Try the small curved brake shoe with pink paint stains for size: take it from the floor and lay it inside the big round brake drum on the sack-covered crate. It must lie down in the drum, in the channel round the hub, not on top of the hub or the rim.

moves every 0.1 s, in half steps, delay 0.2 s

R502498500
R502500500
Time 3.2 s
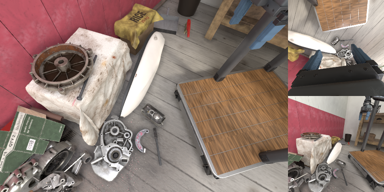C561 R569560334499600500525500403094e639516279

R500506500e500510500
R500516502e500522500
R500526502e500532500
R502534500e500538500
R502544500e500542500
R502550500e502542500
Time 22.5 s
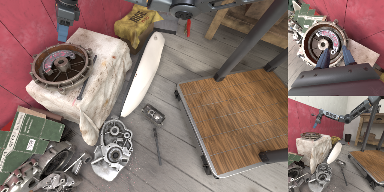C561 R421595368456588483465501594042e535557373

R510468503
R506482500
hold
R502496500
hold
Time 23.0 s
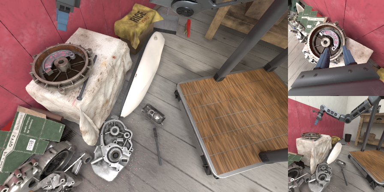C561 R424586369456588483465501594042e536556375

hold
hold
hold
hold
hold
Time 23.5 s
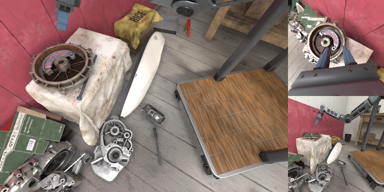C561 R424586369457588482465501594042e536556375

hold
hold
hold
hold
hold
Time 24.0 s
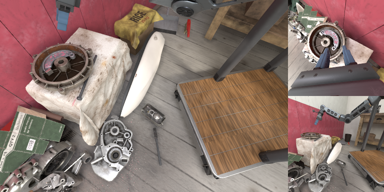C561 R424586369457588482465501594042e536556375

done
